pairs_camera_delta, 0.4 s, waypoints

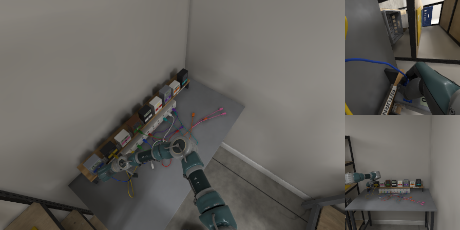R -390 321 984, -56 5 82, -60 67 -45, 0, tips 19 40 122, 17 51 125, 6 46 60, -10 44 54, -22 43 49. Base. Camera 1119, 0 -55 -83

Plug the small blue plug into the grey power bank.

position x=+0 y=+1 z=-1 rotation rx=+0.0 ry=+0.1 rz=+0.2 thumb thumb_x=-3 thumb_y=+0 thumb_z=+0 index index_x=+0 index_y=-1 index_z=+0 middle middle_x=+0 middle_y=-2 middle_z=+7 ring ring_x=+0 ring_y=-2 ring_z=+6 little little_x=+1 little_y=-2 little_z=+5 | base forward=+0 left=+0 turn_left=+0.0
